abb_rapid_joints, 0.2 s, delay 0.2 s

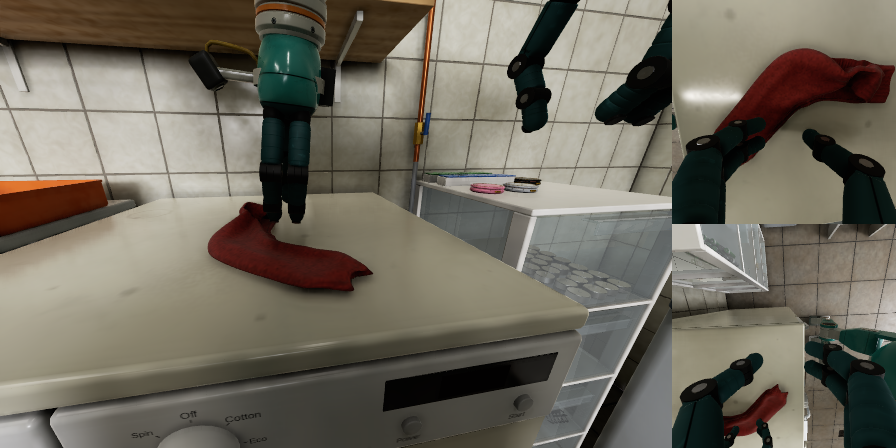R joints 114 92 -61 133 116 -96 -109, 351 -239 154, 0 0 -100, -100 1 0, 45, tips 0 -32 146, 12 31 147, -12 30 146. L joints 129 40 -89 104 -82 82 88, 453 -5 67, 13 9 -99, 99 -4 13, 40, tips 0 29 145, 12 -28 147, -12 -28 146. Torso joints 399. Base. Head -10 18. Camera 190 -16 120, 94 -16 -31, -17 -99 0
T_ROB_R: MoveAbsJ [113.7,91.6,-61.4,133.1,116.1,-96.0,-108.8], vmax, fine, tool0;
T_ROB_R: g_MoveTo 45.1;
T_ROB_R: Set_thumb [0.0,-31.8,145.5];
T_ROB_R: Set_index [11.5,30.6,146.7];
T_ROB_R: Set_middle [-11.5,30.1,146.2];
T_ROB_L: MoveAbsJ [129.3,39.5,-89.4,103.9,-81.9,82.3,88.4], vmax, fine, tool0;
T_ROB_L: g_MoveTo 40.1;
T_ROB_L: Set_thumb [0.0,29.1,145.4];
T_ROB_L: Set_index [11.5,-28.0,146.6];
T_ROB_L: Set_middle [-11.5,-28.2,146.5];
Set_torso [399.5];
Set_base [0.0,0.0,0.0];
Set_head [-9.9,17.9];

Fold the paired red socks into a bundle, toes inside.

T_ROB_R: MoveAbsJ [113.8,91.6,-61.2,133.1,116.3,-96.1,-108.8], vmax, fine, tool0;
T_ROB_R: g_MoveTo 45.0;
T_ROB_R: Set_thumb [0.0,-32.3,145.5];
T_ROB_R: Set_index [11.5,30.1,146.7];
T_ROB_R: Set_middle [-11.5,30.2,146.1];
T_ROB_L: MoveAbsJ [131.4,37.3,-90.0,104.6,-78.6,81.1,107.6], vmax, fine, tool0;
T_ROB_L: g_MoveTo 39.8;
T_ROB_L: Set_thumb [0.0,28.9,145.4];
T_ROB_L: Set_index [11.5,-27.9,146.7];
T_ROB_L: Set_middle [-11.5,-27.9,146.4];
